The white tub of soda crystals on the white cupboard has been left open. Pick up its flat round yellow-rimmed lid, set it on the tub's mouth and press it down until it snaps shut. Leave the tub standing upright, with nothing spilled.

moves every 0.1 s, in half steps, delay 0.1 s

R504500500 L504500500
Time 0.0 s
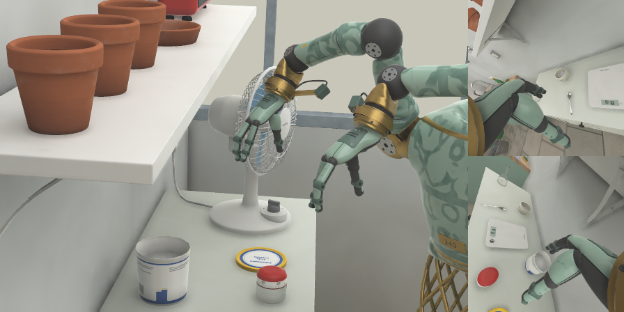C518 R516615606500600500423500437081t513490603i518589604m503590605e568554588 L544608530500600500578500563080t513510603i518411604m503411605e613560518

Rt500499500i500502500
Rt500493497i500508496m500505498
Rt500486493i500511494m500512494
Rt499483489i500517488m500516489
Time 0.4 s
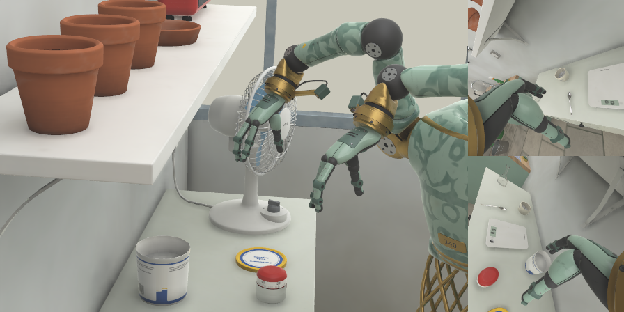C518 R516616606500600500423500437081t512488603i518590604m503590605e568554588 L544608530500600500578500563080t513510603i518411604m503411605e613560518

Rt500485488i500516488m500516488
Ri500511491m500511491
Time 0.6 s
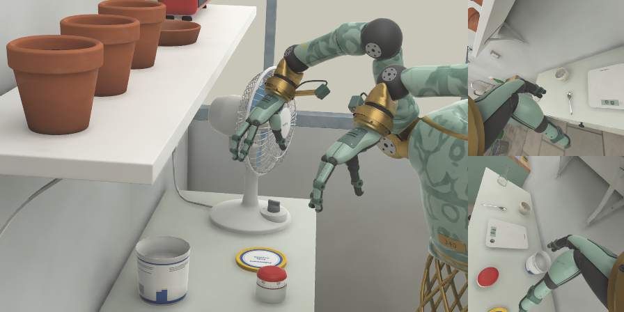C518 R516616606500600500422500437081t512478598i518598600m503600600e568554588 L544608530500600500578500563080t513510603i518411604m503411605e613560518

Rt500496495i500507494m500506495
Rt501498498i500503497
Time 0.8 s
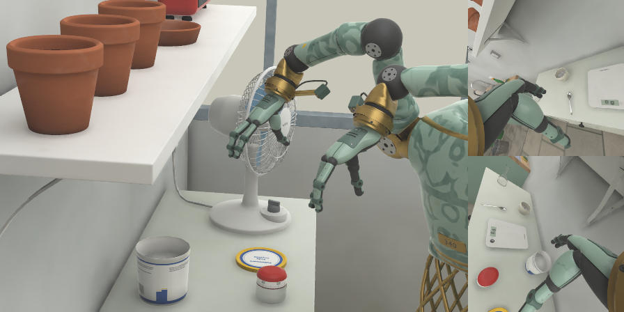C518 R516615606500600500423500437081t512470591i518607593m503608593e568554588 L544608530500600500578500563080t513510603i518411604m503411605e613560518

hold
R505512507
